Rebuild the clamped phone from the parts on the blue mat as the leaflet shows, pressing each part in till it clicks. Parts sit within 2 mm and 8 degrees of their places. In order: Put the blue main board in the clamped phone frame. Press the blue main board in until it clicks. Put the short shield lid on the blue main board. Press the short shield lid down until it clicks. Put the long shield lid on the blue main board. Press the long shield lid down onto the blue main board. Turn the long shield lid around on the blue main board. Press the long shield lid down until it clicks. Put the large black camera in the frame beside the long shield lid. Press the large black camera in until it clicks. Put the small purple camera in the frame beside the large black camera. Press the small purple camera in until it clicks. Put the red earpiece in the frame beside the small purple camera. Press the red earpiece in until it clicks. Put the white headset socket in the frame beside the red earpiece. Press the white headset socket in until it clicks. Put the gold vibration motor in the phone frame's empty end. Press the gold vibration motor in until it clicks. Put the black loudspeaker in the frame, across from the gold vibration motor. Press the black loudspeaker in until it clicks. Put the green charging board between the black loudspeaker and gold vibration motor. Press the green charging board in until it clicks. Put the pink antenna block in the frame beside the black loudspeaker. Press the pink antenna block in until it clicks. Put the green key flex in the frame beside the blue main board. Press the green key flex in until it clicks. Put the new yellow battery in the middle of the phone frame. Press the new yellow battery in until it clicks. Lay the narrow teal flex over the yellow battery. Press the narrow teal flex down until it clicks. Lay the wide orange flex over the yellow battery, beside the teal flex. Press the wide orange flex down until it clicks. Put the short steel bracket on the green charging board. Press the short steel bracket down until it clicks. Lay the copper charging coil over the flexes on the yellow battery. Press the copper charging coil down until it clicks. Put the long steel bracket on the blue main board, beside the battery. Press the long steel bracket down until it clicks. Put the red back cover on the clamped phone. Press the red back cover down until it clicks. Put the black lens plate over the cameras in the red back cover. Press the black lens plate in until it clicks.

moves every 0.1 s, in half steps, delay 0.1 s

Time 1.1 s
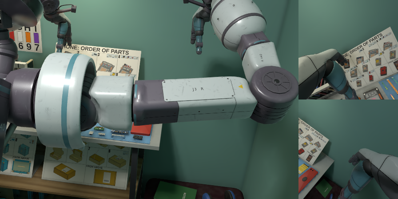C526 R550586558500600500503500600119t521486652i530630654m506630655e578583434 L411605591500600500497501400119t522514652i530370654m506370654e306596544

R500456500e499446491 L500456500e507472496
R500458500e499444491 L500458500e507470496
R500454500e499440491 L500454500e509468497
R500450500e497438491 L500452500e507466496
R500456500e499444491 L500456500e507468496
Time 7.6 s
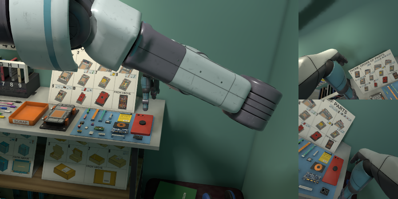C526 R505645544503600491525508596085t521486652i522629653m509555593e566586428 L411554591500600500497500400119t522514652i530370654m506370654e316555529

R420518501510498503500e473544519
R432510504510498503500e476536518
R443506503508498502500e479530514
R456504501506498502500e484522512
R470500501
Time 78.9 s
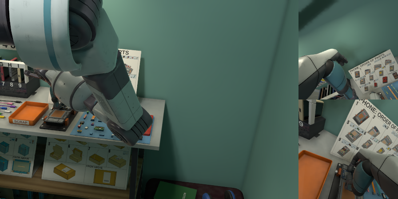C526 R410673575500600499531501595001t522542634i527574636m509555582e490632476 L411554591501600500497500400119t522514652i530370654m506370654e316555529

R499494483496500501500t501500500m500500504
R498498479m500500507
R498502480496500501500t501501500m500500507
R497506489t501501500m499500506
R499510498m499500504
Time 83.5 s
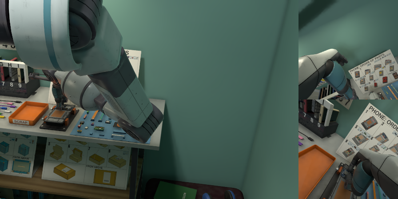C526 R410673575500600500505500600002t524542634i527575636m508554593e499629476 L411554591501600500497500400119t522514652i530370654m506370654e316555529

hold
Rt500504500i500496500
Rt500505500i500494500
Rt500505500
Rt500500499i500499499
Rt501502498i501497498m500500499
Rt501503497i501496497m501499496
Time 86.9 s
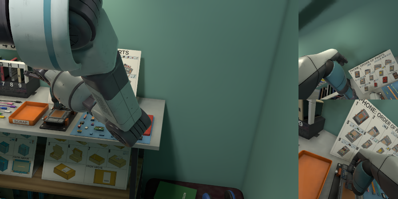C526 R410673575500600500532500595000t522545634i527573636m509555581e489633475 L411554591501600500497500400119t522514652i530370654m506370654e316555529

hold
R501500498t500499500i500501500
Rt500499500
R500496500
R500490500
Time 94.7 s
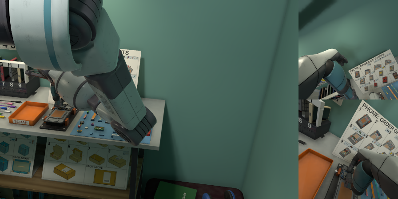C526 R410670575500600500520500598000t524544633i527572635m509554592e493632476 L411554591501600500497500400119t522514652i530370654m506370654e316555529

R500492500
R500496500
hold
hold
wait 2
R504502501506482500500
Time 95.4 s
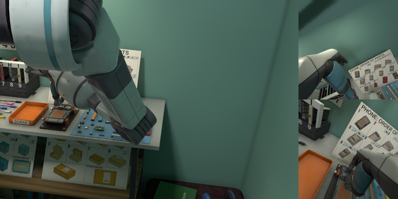C526 R410669575500600500520500598001t524543633i527574635m509554593e493631476 L411554591501600500497500400119t522514652i530370654m506370654e316555529

R508504500511466499500
R509504499509474499500
R504500499
hold
hold
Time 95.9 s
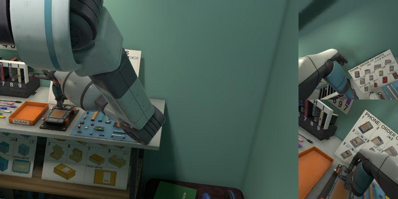C526 R411669575501600506504494600001t524543633i527574635m509554593e500630474 L411554591500600500497500400119t522514652i530370654m506370654e316555529

hold
hold
hold
hold
R498506501
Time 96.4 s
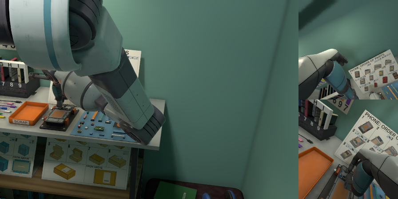C526 R411670575501600505504495600001t524543633i527574635m509554593e500630474 L411554591501600500497500400119t522514652i530370654m506370654e316555529

R496510501
R496512501
R498510501
R500510500499500502500
R500508500
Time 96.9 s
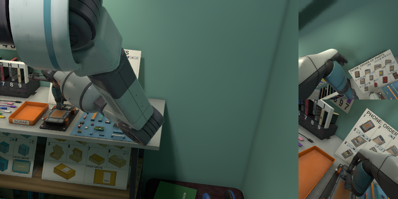C526 R410672575501600505504495600001t524543633i527574635m509554593e499630474 L411554591501600500497500400119t522514652i530370654m506370654e316555529

hold
R500502500
hold
hold
hold
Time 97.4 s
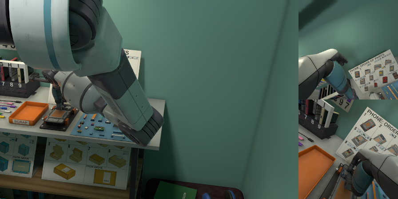C526 R410673575500600505504495600001t524543633i527574635m509554593e499631473 L411554591501600500497500400119t522514652i530370654m506370654e316555529

Rt500505500i500497500
Rt500506500i500495500
hold
Rt500499500i500498500
Rt501504497i501496498m500500499
Ri501497498m500500496
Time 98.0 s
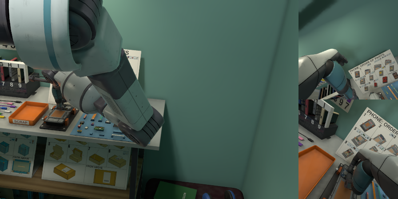C526 R410673575500600505504495600000t524545634i527571635m509554593e499631473 L411554591501600500497500400119t522514652i530370654m506370654e316555529

R500502500
Rm500500497
Ri500499500m500500498
Rt500504499i500499500m500500498
Rt500505498i500498499m500500498
Rt501506498i500498499m500500498
Rt501507497i500497499m500500498
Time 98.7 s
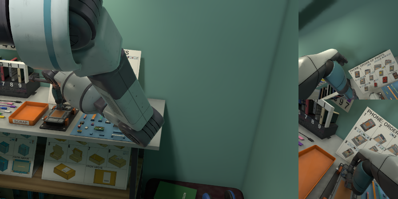C526 R410673575500600505504495600000t524546633i528567633m509555587e499631473 L411554591501600500497500400119t522514652i530370654m506370654e316555529

R501496504
Rt501508497i500497499m500500498
R501494504i500497499
Rt501509496i500496499e501494509
R499496504t501509496i501495498m500500499
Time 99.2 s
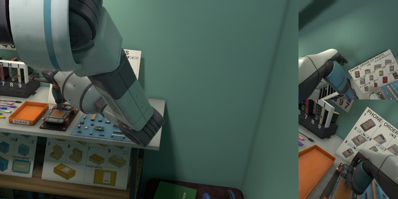C526 R410672575500600505504495600000t524549632i528565633m509555584e499630474 L411553591501600500497500400119t522514652i530370654m506370654e316555529

R500498500t501504498i500498500m500500496
Rt501500500i500502501
Rm500501498
Rm500500502
R500500500t500501499m500500503
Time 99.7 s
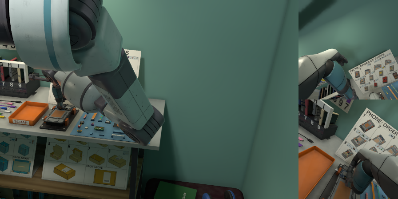C526 R410672575500600505504495600000t524549633i528567634m509555581e499630474 L411554591501600500497500400119t522514652i530370654m506370654e316555529

R500500500500498500500t500500499i500501500m500499504
R500498500498496499500t500497500i499504501m500500506
R500496500498496499500t500494500i499507501m499500508
R500496500498496499500t500494501i499506501m499500507
R498498499498496499500m500500505
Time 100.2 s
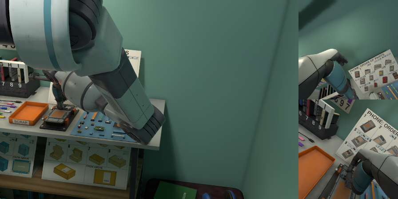C526 R410671575500600504502496600000t524545633i527572635m508554590e500630474 L411554591501600500497500400119t522514652i530370654m506370654e316555529

R498498499m500500502
hold
hold
hold
R500504500
R500506500502500501500
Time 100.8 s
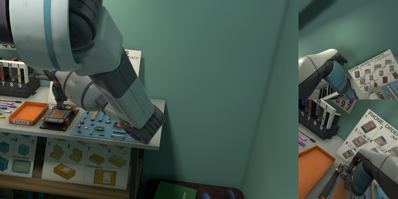C526 R410671575500600503500497600001t524542633i527574636m508554593e500629475 L411554591501600500497500400119t522514652i530370654m506370654e316555529

R498508499
R498508499
hold
R500502500
hold
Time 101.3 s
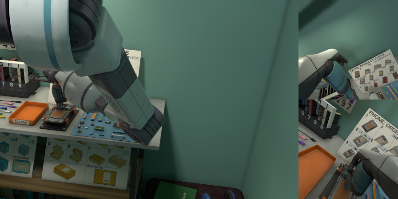C526 R410673575500600504500496600001t524542633i527574636m508554593e500630474 L411554591501600500497500400119t522514652i530370654m506370654e316555529

hold
Rt500504500i500496500
Rt500506500i500495500
Ri501495500
Rt500499500i500499500
Rt500501498i500498498m500500499
Rt500503498i500497498m500499496
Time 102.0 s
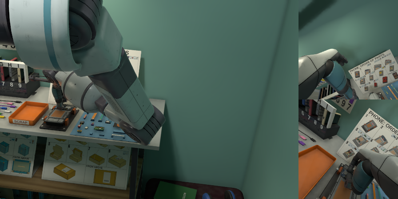C526 R410673575500600504500496600000t524545634i527571636m508554593e500630474 L411554591501600500497500400119t522514652i530370654m506370654e316555529

R500502500i501496498
Rm500500496
Rt501503499m500500496
Ri500499500m500500496
Rm500500496
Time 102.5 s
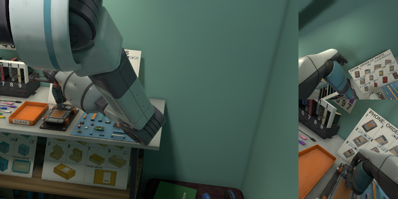C526 R410673575500600504500496600000t524547633i528566634m508554586e500630474 L411554591501600500497500400119t522514652i530370654m506370654e316555529

Rm500500496
R499498502t500503499
R499496502i500499500m500501498
R499494502m500501498
R502494501500508500500t501504498
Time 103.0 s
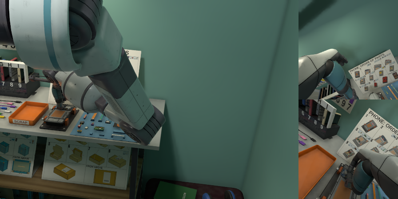C526 R410672575500600504500496600000t524547633i528566634m508554582e500630474 L411554591501600500497500400119t522514652i530370654m506370654e316555529

R502496501500518500500i500499500m500501499
R499500498500524500500t500501500i500500501m500500501
R498502499501522498500t500501500m500500503
R498500499501512498500
Rm500500503
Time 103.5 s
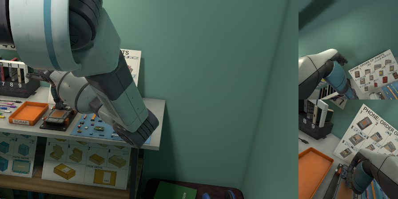C526 R410672575501600504516496599000t524549633i528566635m508555583e495632473 L411554591501600500497500400119t522514652i530370654m506370654e316555529

Rt500503499i500498499m500500501
R500500500500500500500
R500496500t500501499i500500499m500500501
R500494500500498500500t500496500i499505500m500500503
R502488501498486499500t500493501i499508501m500502505
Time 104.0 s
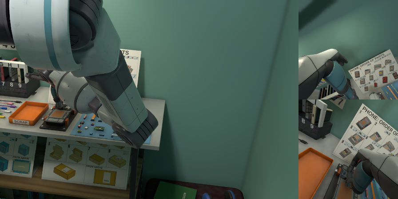C526 R410671575501600504516496599000t524549633i528567634m508555585e495633473 L411554591501600500497500400119t522514652i530370654m506370654e316555529

R506484500494474500500t500494501i499507501m500500508
R510484501494468500500m500498505
R506488500496470501500m500499503
R504494499498482501500m500500501
hold
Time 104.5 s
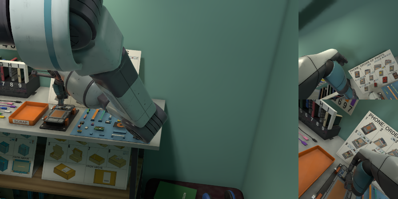C526 R411668575501600501494499600001t524543634i527574635m509554592e501628475 L411554591501600500497500400119t522514652i530370654m506370654e316555529

hold
hold
hold
hold
R499500504498464499500
R495500509498428499500e561446527
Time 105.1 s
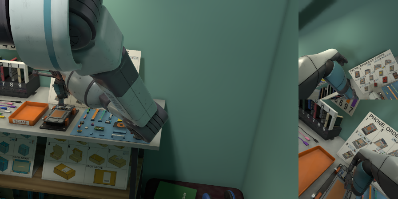C526 R411668575500600501493499600002t524542634i527575636m509554593e502628475 L411554591501600500497500400119t522514652i530370654m506370654e316555529

R498498512499414502500
R497500510499414504500
R496500507499418504500
R496498507499422504500
R495502509497426503500
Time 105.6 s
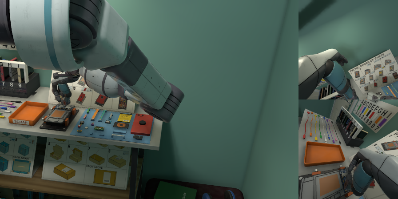C526 R410669577502600501428501569002t524542634i527575636m509554593e515613485 L411554591500600500497500400119t522514652i530370654m506370654e316555529

R496506507497434503500
R496504505499456504500
hold
hold
hold
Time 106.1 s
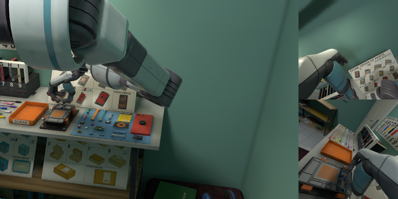C526 R410669578500600501404499529002t524542634i527575636m509554593e513606493 L411554592501600500497500400119t522514652i530370654m506370654e316555529

hold
hold
hold
hold
R497506497
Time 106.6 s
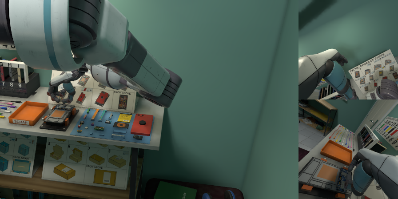C526 R410669578499600501404499529002t524542634i527575636m509554593e513606493 L411554591501600500497500400119t522514652i530370654m506370654e316555529

R496512493499500498500
R496514493
R497512497
R499512498
R501510498
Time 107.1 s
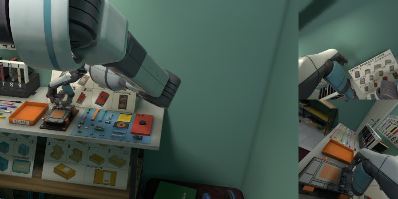C526 R409672577501600500404501529002t524542634i527575636m509554593e512607492 L411554591501600500497500400119t522514652i530370654m506370654e316555529

R500504500
R500502500
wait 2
Rt500502500i500498500
Rt501506500i501495500
hold
